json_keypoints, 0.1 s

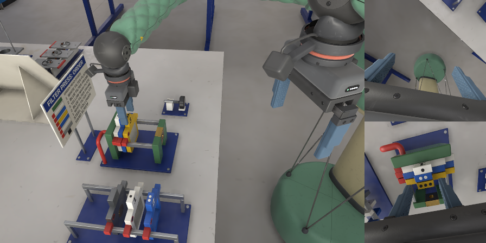R 901 -145 160, 0 0 -100, -41 -91 0, 50. L 641 226 379, 0 0 -100, 0 -100 0, 110. Camera 899 466 674, -19 -70 -68, -96 29 -3
{"right": {"points": [901.1, -145.0, 280.3, 915.8, -112.7, 160.4, 886.7, -176.7, 160.3]}, "left": {"points": [641.3, 225.8, 499.2, 641.1, 160.8, 379.2, 641.0, 290.8, 379.3]}}

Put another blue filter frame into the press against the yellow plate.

{"right": {"points": [900.3, -117.8, 311.8, 915.0, -85.7, 191.9, 885.9, -149.7, 191.7]}, "left": {"points": [641.2, 225.8, 499.3, 640.9, 160.7, 379.4, 640.9, 290.7, 379.3]}}
